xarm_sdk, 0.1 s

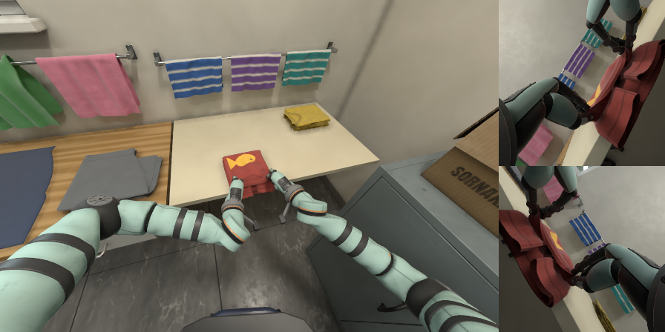R 583 -108 777, 69 17 -71, 57 48 66, 0, tips 13 33 104, 21 44 106, 4 42 105. L 554 24 777, 69 16 -71, -73 18 -66, 2, tips 13 -29 104, 16 -44 106, 4 -44 105. Base. Head -3 34. Camera 205 -5 1270, 67 -4 -74, -5 -100 1
right.set_servo_cartesian([583.1, -107.8, 777.0, 136.9, 13.7, 117.8])
right.set_gripper_position(0)
right.move_thumb(13.5, 32.9, 103.9)
right.move_index(21.2, 44.1, 105.7)
right.move_middle(3.7, 41.6, 104.6)
left.set_servo_cartesian([554.4, 23.7, 776.8, -137.0, 13.8, -91.3])
left.set_gripper_position(22)
left.move_thumb(12.7, -29.1, 104.0)
left.move_index(16.1, -43.9, 105.7)
left.move_middle(3.7, -43.7, 105.4)
base.move(0.0, 0.0, 0.0)
head.move(-2.8, 34.4)

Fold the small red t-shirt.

right.set_servo_cartesian([583.1, -108.0, 777.0, 136.9, 13.8, 117.8])
right.set_gripper_position(271)
right.move_thumb(12.5, 19.0, 104.5)
right.move_index(18.1, 59.7, 105.1)
right.move_middle(3.6, 58.5, 105.2)
left.set_servo_cartesian([554.4, 23.9, 776.7, -137.0, 13.8, -91.3])
left.set_gripper_position(274)
left.move_thumb(12.7, -18.9, 104.0)
left.move_index(17.5, -60.2, 105.1)
left.move_middle(3.7, -59.0, 104.8)
base.move(-0.2, 0.0, 0.0)
